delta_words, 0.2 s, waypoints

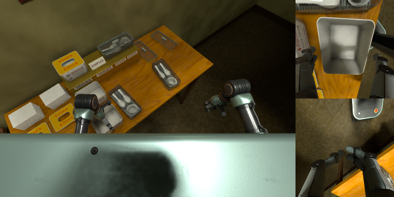R 360 688 253, 0 100 -1, -100 0 8, 5, tips 0 -11 145, 12 11 147, -12 11 147. L -253 725 207, 1 100 0, 63 -1 -78, 126, tips 0 80 142, 12 -79 144, -12 -79 144. Base. Head 0 65. Camera 834, 0 91 42, 100 0 0

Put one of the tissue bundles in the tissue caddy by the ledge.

R close 1t500500500i500500500m500500500 L up 18 tipaway 0 close 8t500487503i500512502m500513502 B500500500
